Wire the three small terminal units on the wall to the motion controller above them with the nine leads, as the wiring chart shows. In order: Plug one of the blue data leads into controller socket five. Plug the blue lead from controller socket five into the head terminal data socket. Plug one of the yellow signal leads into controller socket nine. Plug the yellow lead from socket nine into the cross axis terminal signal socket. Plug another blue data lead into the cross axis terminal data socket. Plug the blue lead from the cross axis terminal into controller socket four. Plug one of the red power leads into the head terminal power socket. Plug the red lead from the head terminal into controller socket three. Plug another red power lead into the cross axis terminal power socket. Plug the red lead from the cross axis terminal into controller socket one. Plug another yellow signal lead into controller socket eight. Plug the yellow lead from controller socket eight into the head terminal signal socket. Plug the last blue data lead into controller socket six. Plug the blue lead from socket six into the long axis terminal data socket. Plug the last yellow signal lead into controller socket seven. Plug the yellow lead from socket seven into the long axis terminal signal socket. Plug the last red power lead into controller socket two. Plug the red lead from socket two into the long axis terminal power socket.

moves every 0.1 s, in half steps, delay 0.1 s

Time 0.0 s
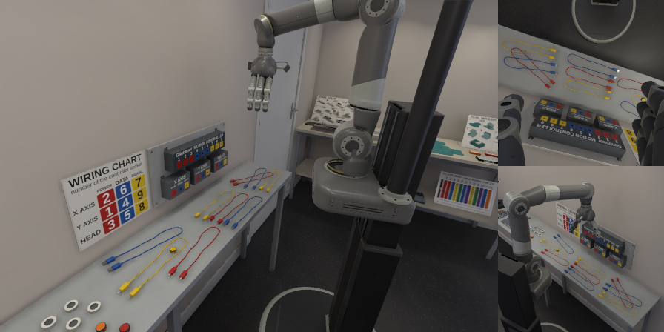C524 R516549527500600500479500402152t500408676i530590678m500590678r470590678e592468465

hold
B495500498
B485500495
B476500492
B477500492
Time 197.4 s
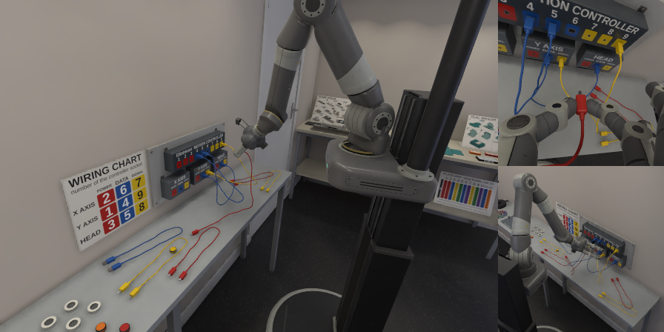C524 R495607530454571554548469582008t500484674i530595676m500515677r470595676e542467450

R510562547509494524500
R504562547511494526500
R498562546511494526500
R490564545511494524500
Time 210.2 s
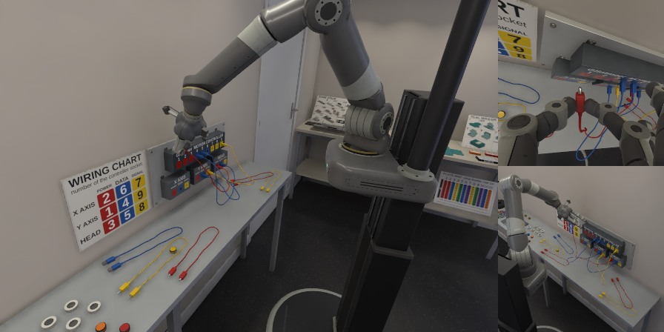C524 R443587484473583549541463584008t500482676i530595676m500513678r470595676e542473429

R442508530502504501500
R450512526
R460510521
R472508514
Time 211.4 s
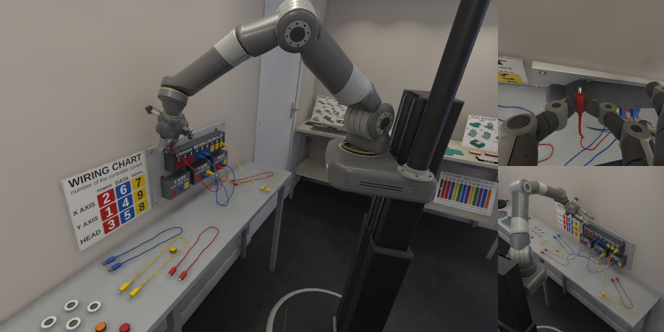C524 R428590492475582551543462582008t500482676i530595676m500513678r470595676e528485433

hold
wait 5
R499504502500504500500
R499508504500506500500t500508497m500488495
R497512503500508500500t500508498
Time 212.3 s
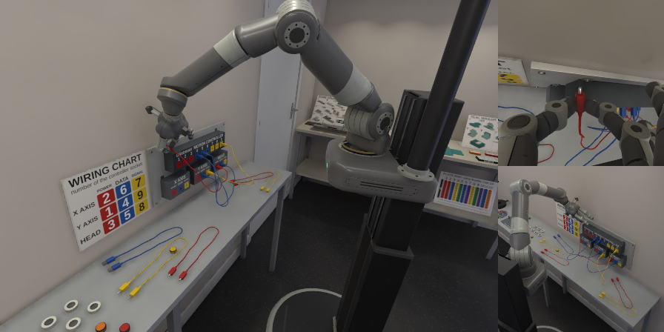C524 R428590492476582552545462581008t500482676i530595676m500513678r470595676e527485433

R499510504t500507498
R499508504500504500500m500489496
R501506504
R498508506
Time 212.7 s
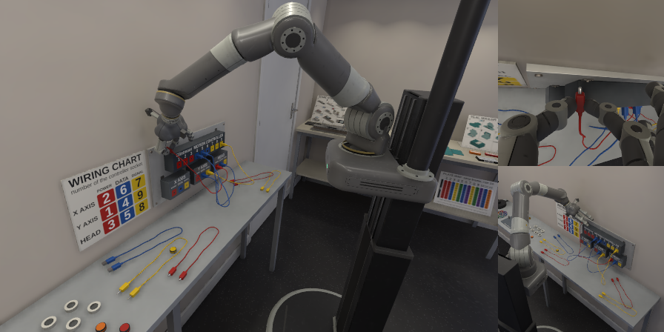C524 R427592493478582552548462579008t500482676i530595676m500514678r470595676e526488433

R498506506
R496506505
R497506503
R499506504
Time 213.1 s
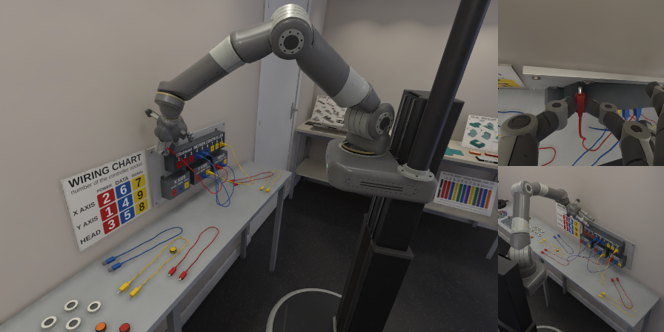C524 R427594494478582552548462579008t500482676i530595676m500514678r470595676e525489433

R498508506499498502500
R501510504505496510500
R503508503511492518500
R504506499514488523500
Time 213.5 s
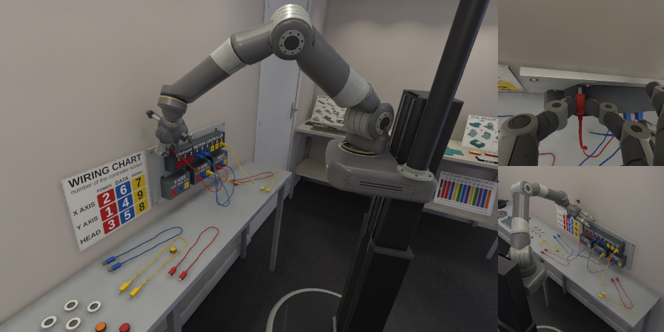C524 R426595495475581553548463579008t500482676i530595676m500514678r470595676e525489432

R504506499515488526500
R506508502516488528500
R506510502518486531500
R504508499518486531500
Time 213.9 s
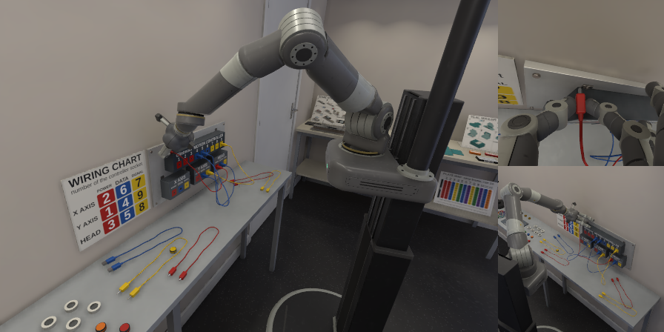C524 R427596495453566559548463580008t500483676i530595676m500514678r470595676e530493417

R504510501518488529500
R501510503518488529500
R502508501518488529500e526646418
R501506503512490521500e520606450
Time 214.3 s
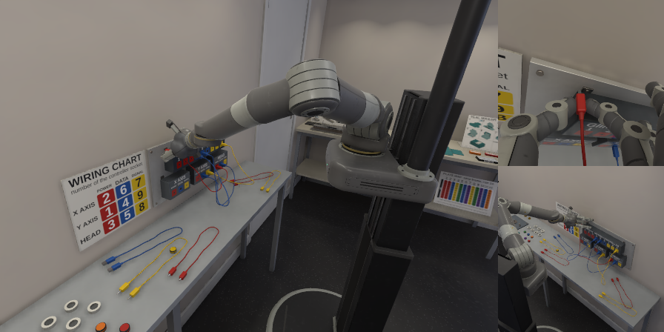C524 R427597495435546560548463580008t500483676i530595676m500514679r470595676e534517394

hold
R499500502503500503500
hold
hold
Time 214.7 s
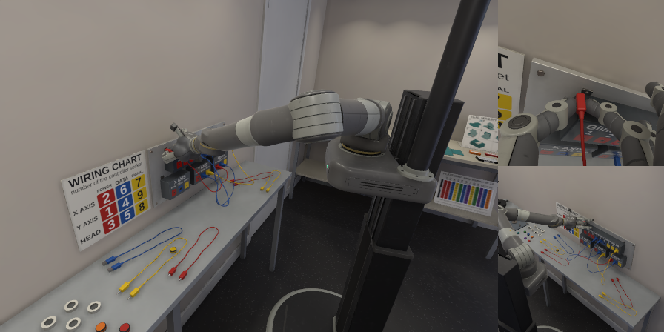C524 R427597495430539560548463579008t500483676i530595676m500514679r470595676e537530387

hold
R509494497
R522488490t500513495i500505498m500478490r500505498e514474494
R542482488t500524489i500507497m500464480r500506497e528466486
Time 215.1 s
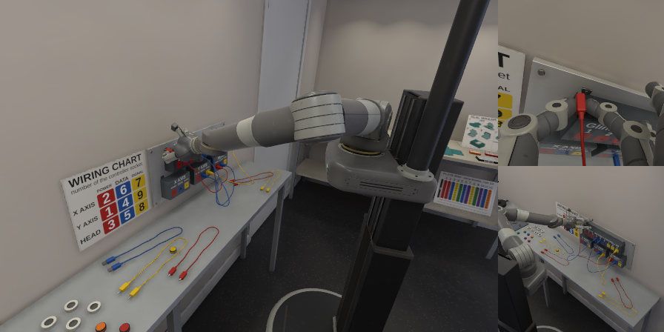C524 R428596495430539560548463579008t500483676i530595676m500514679r470595676e538530387

R558484489501500498500t500531483i500504498m500454469r500504498e539478476
R578496497i500499500r500499500
R594512508501502496500i500497501m500454469r500496502
R592528529501504496500i500496502
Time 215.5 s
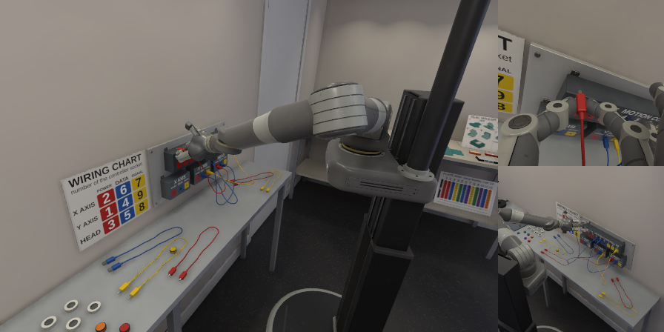C524 R443594493431539561548462579006t500484675i530598675m500513678r470599674e545525382

R577542547502504494500r500497502e497520497
R547554565504504495500e461530519
R517560574503504497500e440546532
R492554565501504496500e441546536
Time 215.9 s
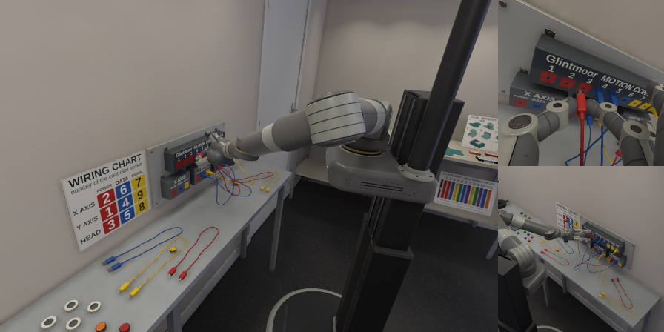C524 R458604504434540563549459577006t500484675i530595676m500513678r470596676e545529382

R479544548e449538536
R477528528e468526523
R481518515
R488508505
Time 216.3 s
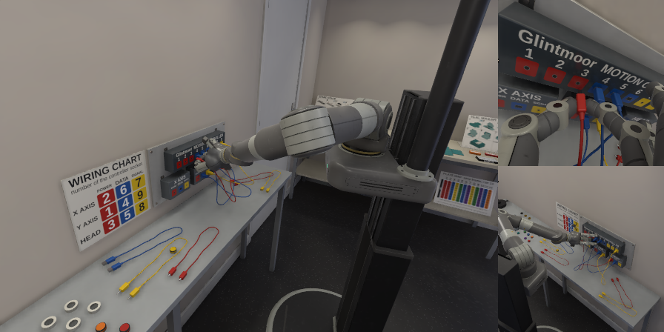C524 R453613514435541564549458576006t500484675i530595676m500513678r470595676e534539389

hold
hold
hold
hold
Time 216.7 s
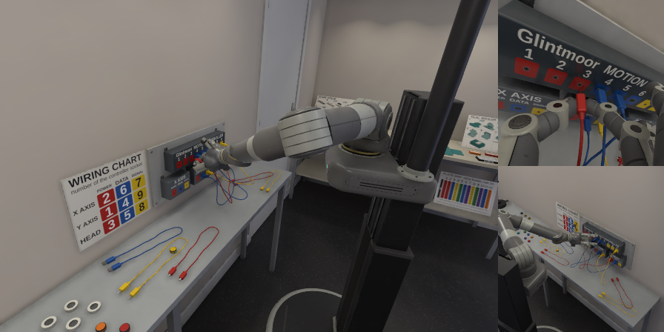C524 R453614514435541564549458576006t500484675i530595676m500513678r470595676e533540390

hold
hold
hold
hold
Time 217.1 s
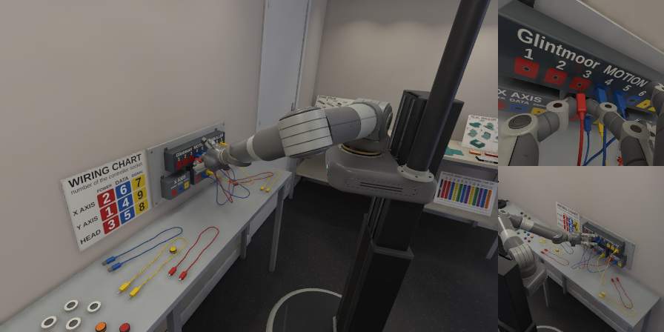C524 R453614514435541564549458576006t500484675i530595676m500513678r470595676e533539390

hold
hold
hold
hold
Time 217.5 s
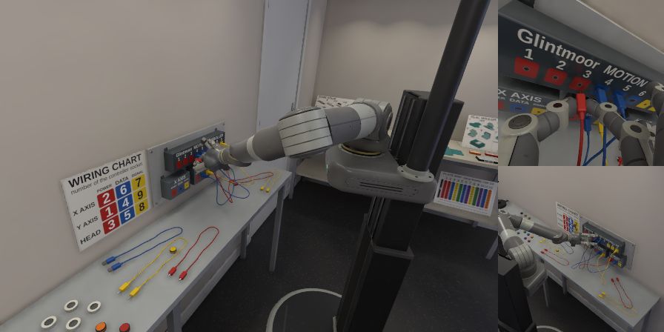C524 R453614514435541564549458576006t500484675i530595676m500513678r470595676e533539390

hold
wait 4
R497500501
R494500505
R492502506501500503500
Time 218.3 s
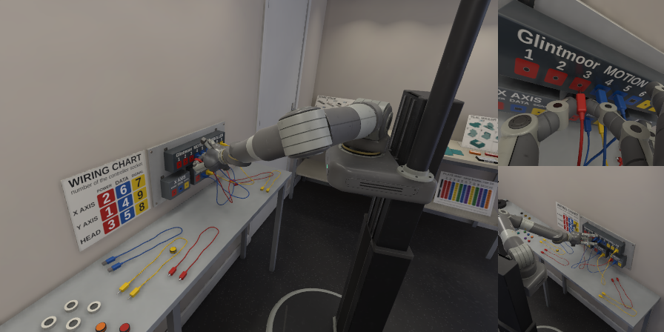C524 R452614514435541564549458576006t500484675i530595676m500513678r470595676e533539390

R490502505
R490500505
R490500505500498500500
R490500505
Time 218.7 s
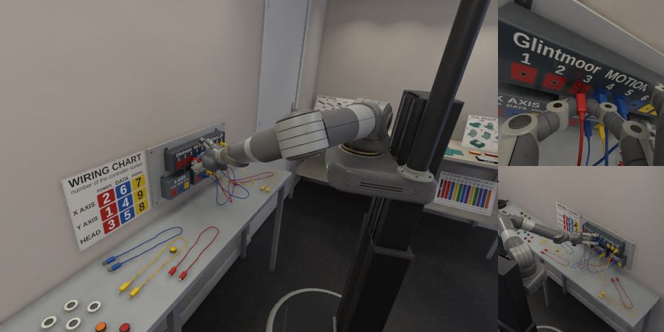C524 R450614516435540564549458576006t500484675i530595676m500513678r470595676e531541391

R490500505
R487500507
R485500508
R483500507
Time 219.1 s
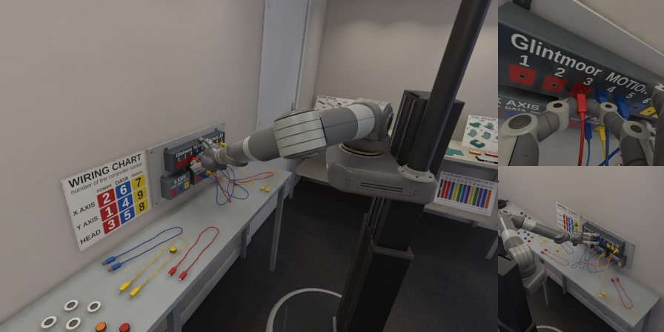C524 R449614516434540564549458576005t500485675i530595676m500513678r470595676e530541392

R479498508
R476500511
R497502501500500500500
R504502499
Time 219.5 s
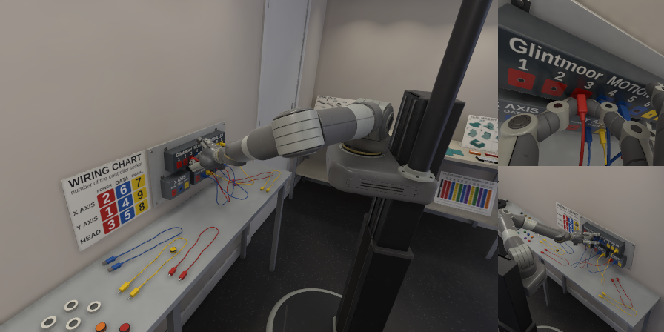C524 R448614517434540564549458576006t500485675i530595676m500514678r470595676e529541393

hold
hold
hold
hold
hold
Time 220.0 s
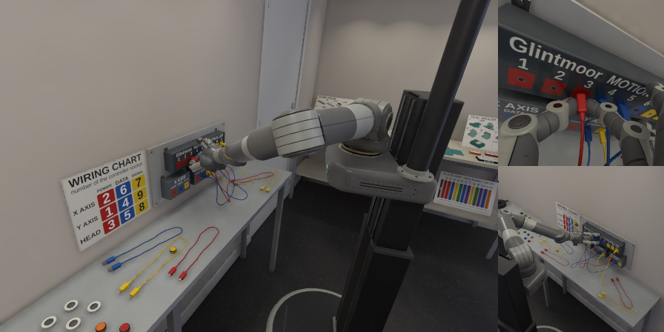C524 R448614517434540564549458576006t500485675i530595676m500513678r470595676e529541393

hold
hold
R502500501499500502500
hold
R503500499
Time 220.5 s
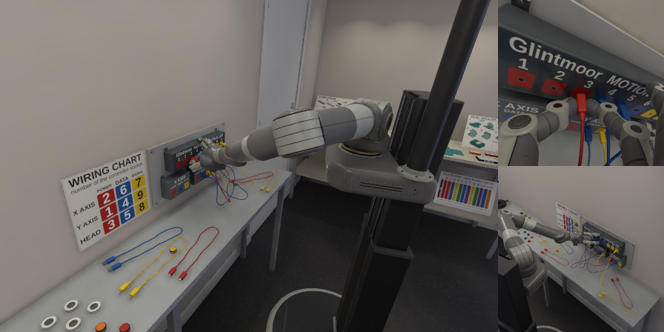C524 R448614517434540564549458576006t500485675i530595676m500513678r470595676e530541393

Rt500523489m500464480
Rt500508497m500487495
Rt500499500m500501500
Rt500498500m500502500
Rt500497500m500502500
Rm500502499
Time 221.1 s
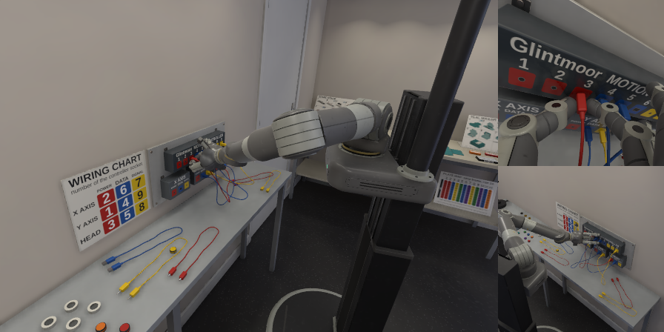C524 R448614517434539564549458576011t500482675i530595676m500516679r470595676e530541392

Rt500498499
hold
R503498499t500501499
R509488490
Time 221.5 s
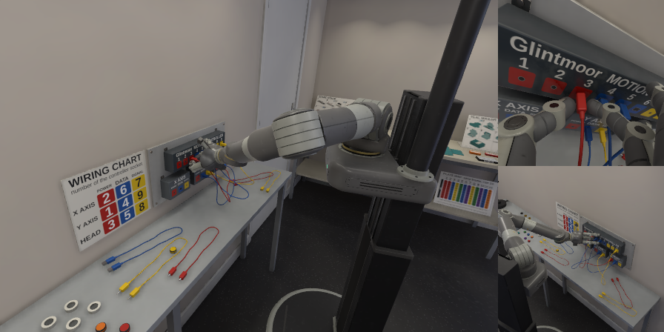C524 R448614517434539564549458576014t500480675i530595676m500517678r470595676e530541392

R521480479t500500501i500505497m500503500r500505497
R544476468497502495500t500499501i500516491m500502500r500517491
R564478457496504492500t500497501i500517491m500502500r500519489e551444465
R580484452493506489500i500516490r500517489e562438463
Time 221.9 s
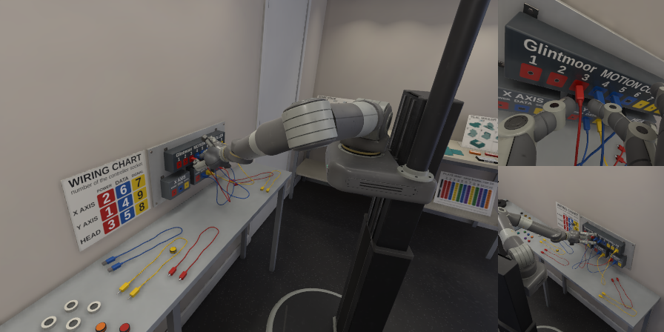C524 R456610511436542564549458576016t500480675i530604672m500519678r470605671e534535389

R590486453492506487500t500497500i500515489m500502500r500510492
R592484474489504482500i500512491r500511491e544398501
R590482501486504477500i500509493m500501500e520374536
R578482526485502474500r500506495e494362572
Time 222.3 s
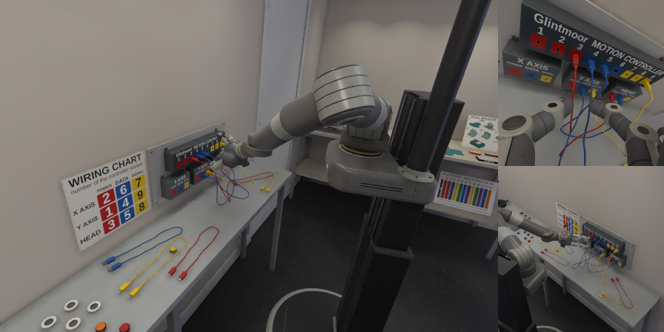C524 R473607502442551563547458578020t500478675i530621661m500521678r470618662e547518383

R562482544485498474500i500501499e479364602
R552482554485496474500e478368623
R551484560485498474500e488378632
R549488564486496477500e493396636
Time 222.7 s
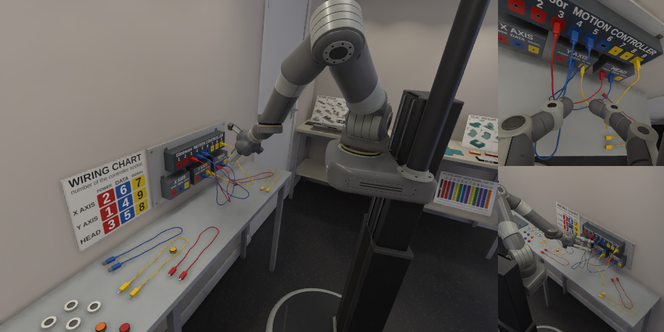C524 R489603512454569555537459583021t500477675i530623658m500521678r470624657e545489403

R551492566486492479500i500502498e500414636
R550496568487492481500e506430634
R547504571491490489500e493460615
R541512571494486498500e473492594
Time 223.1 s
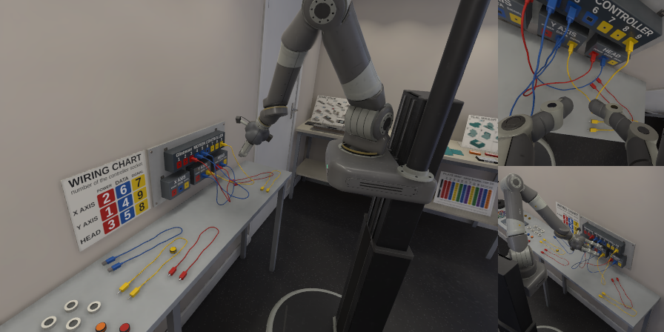C524 R501602526461580546527462589021t500477675i530623659m500521678r470624657e544471432

R539518569496484501500i500503497e461508591
R534522565494482505500e455520591
R529526561495484511500e450532593
R526528558496484513500e455538599
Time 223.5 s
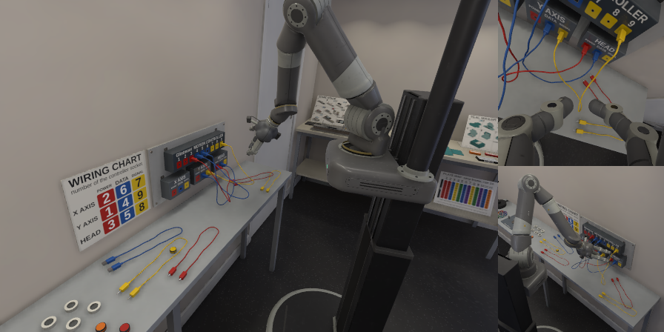C524 R509606541454581537515466593021t500477675i530622659m500521678r470624657e536472452

R525526560496484513500e454550601
R527532569494482513500e445574609
R528538578493480515500e447594624
R529544580493478517500e464602635
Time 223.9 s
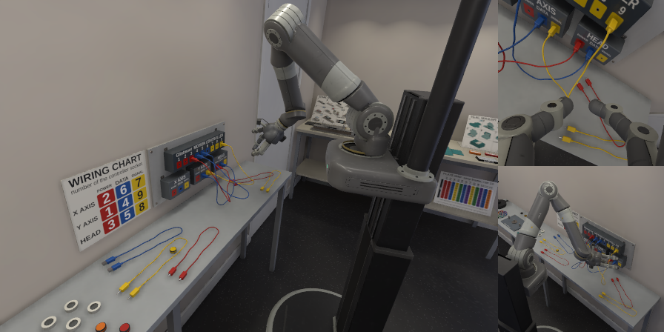C524 R515613555442577527506471595021t500477675i530622659m500521678r470624657e526483475

R520550571491476516500e493590636
R509554564491476516500e516576631
R499558558493476515500
R470574537491472514500
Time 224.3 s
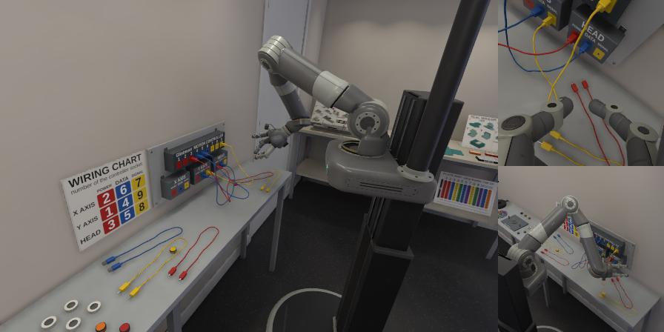C524 R518623569431571512493476597021t500477675i530622659m500521678r470624657e523503504

R437590514491470514500e510592570
R423594497495474511500e496594541
R426590488496480507500e491588522
R444582491497486503500e492576512
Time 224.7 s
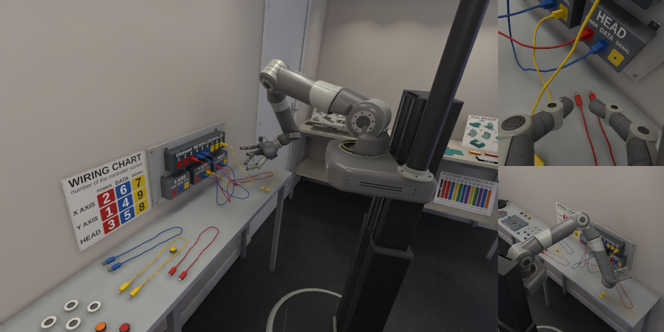C524 R505643573424564490472481594021t500477675i530622659m500521678r470624657e527523521

R463572499499494502500e495566509
R479554502
R487536500
R494518500
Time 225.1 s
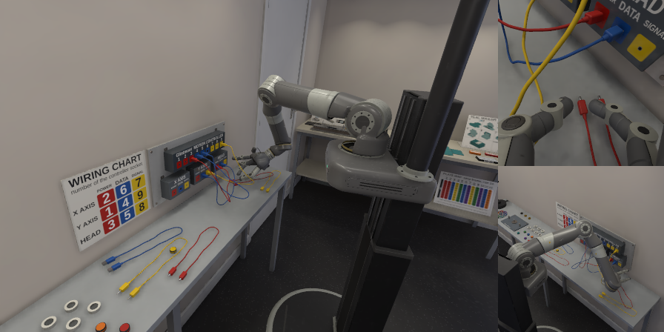C524 R498657573423562485467482593021t500477675i530622659m500521678r470624657e526537525

R498506499
hold
R500500500
R498500499t500502500i500502498m500497500
R488504498t500504500m500496500
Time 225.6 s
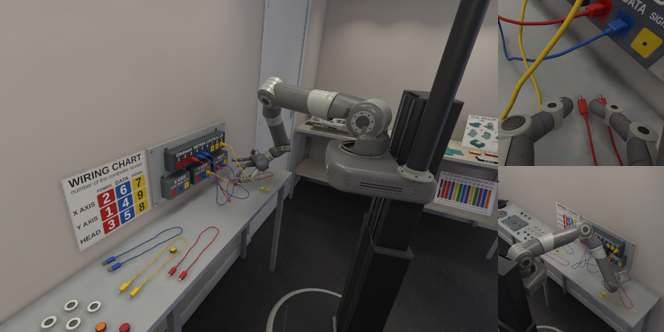C524 R498659572423563486468481593021t500477675i530622659m500521678r470624657e526539525

R476510495m500496500
R469514492502502501500t500504500i500503497m500495500
R465516491t500504500m500495500
R466514494499502502500e488516486
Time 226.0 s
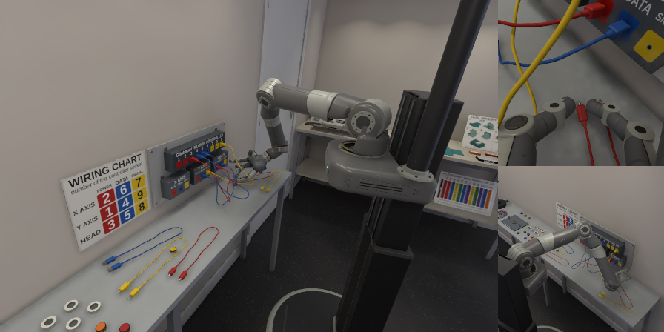C524 R494660572423563486468481593014t500480675i530621660m500517678r470624657e525540523

R472512495499502502500t500501501m500499500
R482514497t500502499i500503497m500495498r500499501
R494518498t500501500i500504496m500499500r500501500
R500518500t500503499i500503497m500496499r500499501
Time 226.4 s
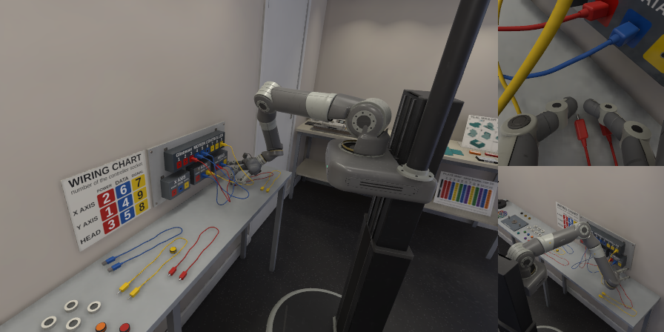C524 R487664571422562487469481593007t500483676i530621660m500514678r470624657e523544521

R502518501t500506498i500501499m500491497r500495504
R509512505t500501501i500505496m500501501r500499500
R520504510t500501500i500504496m500498500r500502498
R533498521t500499501m500505502r500505496
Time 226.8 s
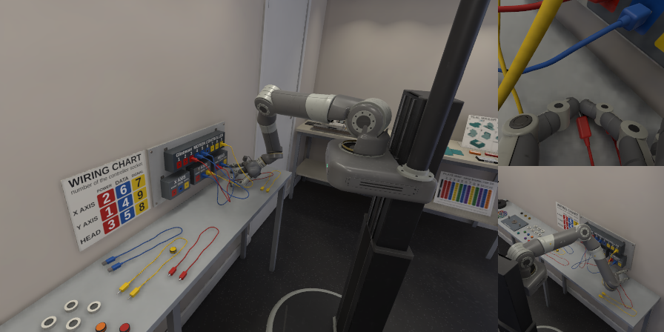C524 R488668571422562488470481593000t500486675i530619662m500508676r470618663e524547522

R544498528i500505496
R547500531i500503497r500505496
R551500533i500503497r500504497e524508524
R551500533i500505496e523512522
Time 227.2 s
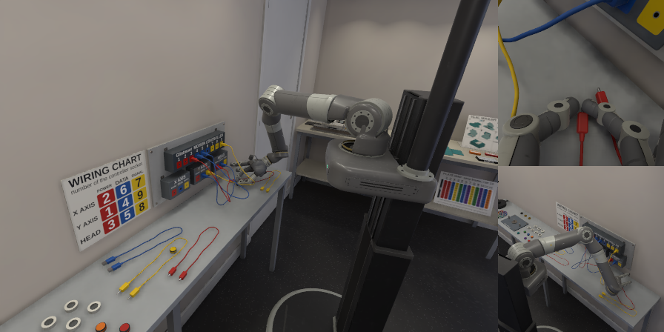C524 R496668577422562488470480593003t500486675i530621661m500512678r470622659e529547528

R547500529i500503497e529508528
R538500525e526508525
R528500519t500499500i500505496m500501500
R514496509i500503497
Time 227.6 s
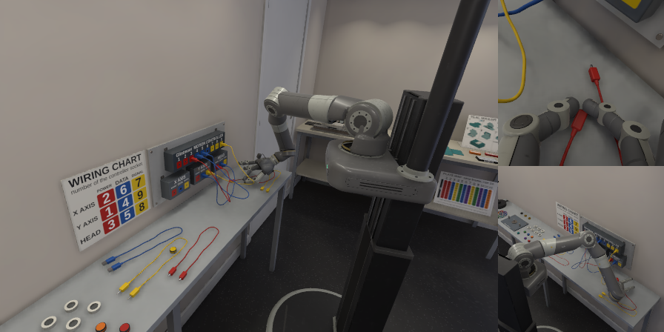C524 R507668583422562488470481593004t500486675i530619662m500512678r470624657e534550533

R504490501t500497500m500504500
R496482499i500505496m500503500
R495478496t500496500i500503497m500504500
R497472497501500498500t500494500m500505500
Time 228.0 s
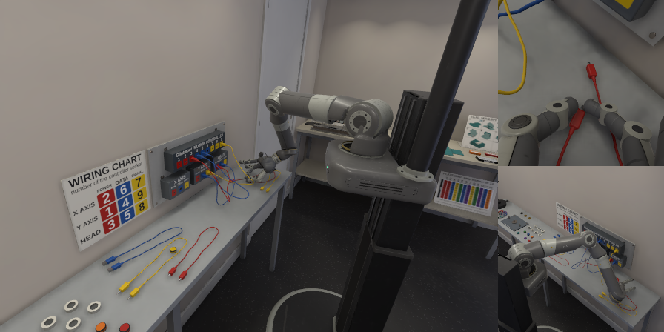C524 R508666584422562488470480593008t500484675i530619662m500515678r470625657e535548534

R498466499502500494500t500496500i500505496m500503500
R501470503501498484500t500495500i500503497m500504500
R503476505503494471500i500503497
R503482505506492460500i500505496e444482437
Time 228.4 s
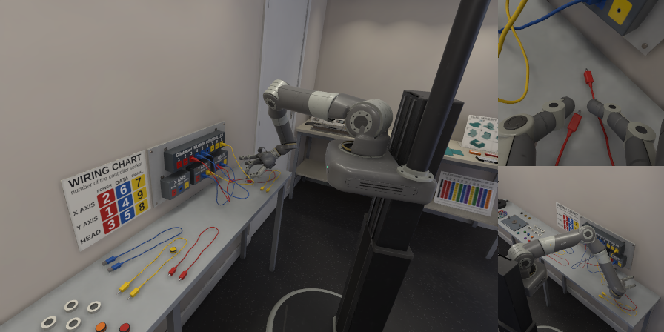C524 R508659584426567488468482593017t500479676i530620661m500519678r470625657e532541530

R502484507509490452500i500503497e436494422
R502486507512488447500i500503497e438508418
R504486508515488446500i500505496e443516415
R502488507516486448500i500505496
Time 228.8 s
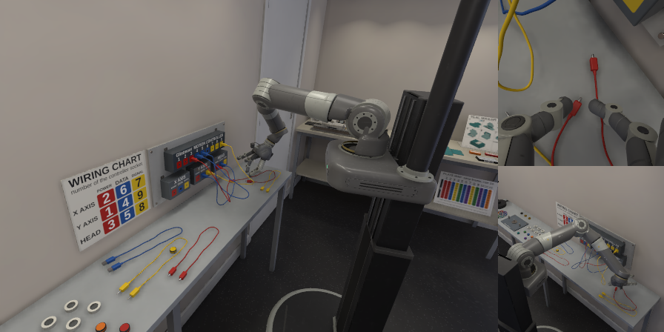C524 R510656585449585488458488590021t500477676i530619662m500521678r470625657e519540515

R502490507515486452500i500505496
R500492506515488459500i500505496
R501500503515490467500
R501506503509492478500
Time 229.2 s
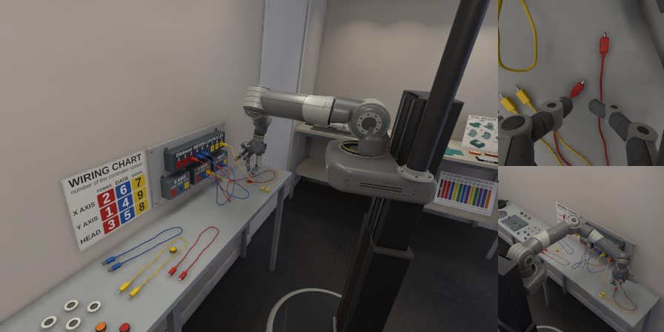C524 R511654587488599495446498584021t500476676i530622659m500521678r470625657e511545501

R502510501506494487500i500502498
R501508503504498493500
R500504500
Ri500503497
